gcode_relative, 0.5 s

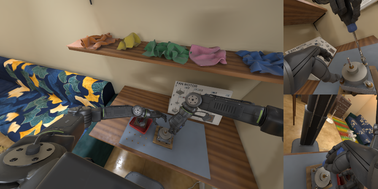R 399 -77 244, -3 -13 -99, -74 67 -6, 18, tips 13 23 104, 20 50 105, 5 56 105, -9 36 47, -18 35 43. L 477 6 152, -2 -52 -85, -52 73 -43, 49, tips 13 -8 104, 20 -70 106, 5 -70 105, -8 -34 55, -18 -33 50. Base. Camera 131 27 753, 66 23 -71, 33 -94 0

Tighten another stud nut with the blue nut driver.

T1 G91 G1 X-0.5 Y3.3 Z-1.4 A-0.2 B-0.6 C-43.6 S2.3
T1 M100 (thumb) 0.2 1.7 -1.2
T1 M100 (index) -0.4 -1.2 -0.6
T1 M100 (middle) 0.0 -1.0 -0.5
T2 G91 G1 X0.0 Y0.0 Z0.0 A0.0 B0.0 C0.0 S49.6
